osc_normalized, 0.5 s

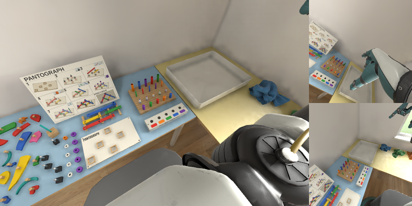R 208 -359 655, 29 1 -96, 95 7 29, 72, tips 15 -12 123, 15 106 124, 6 44 75, -10 40 66, -21 39 60. Base. Head -29 54. Camera 66 -41 702, 50 -28 -82, -48 -88 1

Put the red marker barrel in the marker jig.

[0.684, -0.076, -0.020, 0.021, -0.061, 0.164, -0.50, 0.000, 0.000, 0.000, 0.000, 0.000, 0.000, 0.000, 0.000, 0.000, 0.000, 0.000, 0.000, 0.000, 0.000, 0.000, 0.000, 0.000, 0.000, 0.000, 0.000]
